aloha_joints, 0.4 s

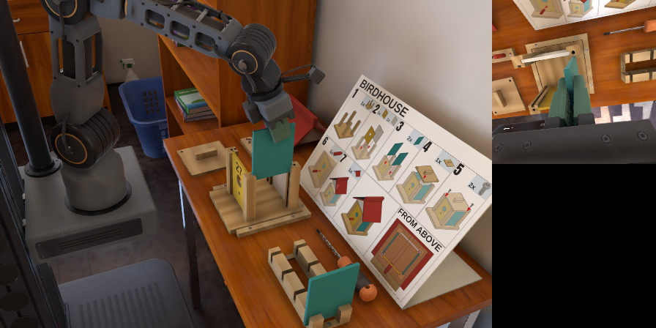R joints 39 2 106 15 57 135, 438 -239 224, 33 -1 -94, -1 -100 0, 5. Torso joints 356. Base. Camera 82 -907 678, 32 75 -58, 92 -39 0
[0.684, 0.028, 1.850, 0.260, 0.992, 2.356, 0.05, 0.356, 0.000, 0.000, 0.000]

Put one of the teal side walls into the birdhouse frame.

[0.683, 0.057, 1.920, 0.274, 0.899, 2.327, 0.00, 0.356, 0.000, 0.000, 0.000]
